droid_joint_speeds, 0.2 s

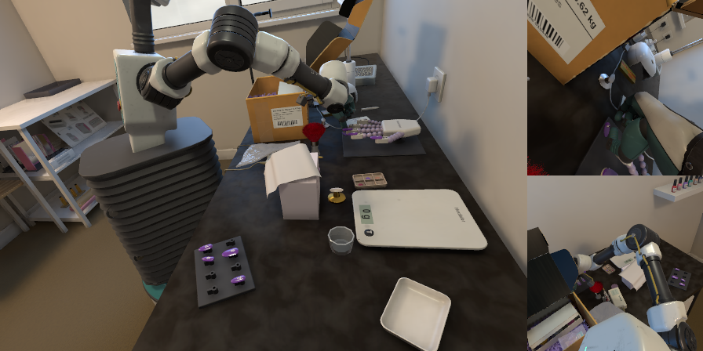R joints -24 122 91 -10 25 76, 576 -391 774, 22 -22 -95, 53 84 -7, 5, tips 17 32 107, 18 62 108, 6 43 74, -10 40 66, -21 39 60. Torso joints 137. Base. Camera -5 -1057 1195, 31 78 -55, 87 -46 -16

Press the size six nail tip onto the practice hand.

[-0.07, -0.01, 0.02, 0.08, -0.11, -0.06, 0.95, 0.000, 0.000, 0.000, 0.000, 0.000, 0.000, 0.000, 0.000, 0.000, 0.000, 0.000, 0.000, 0.000, 0.000, 0.000, 0.000, 0.000, 0.000, 0.00]
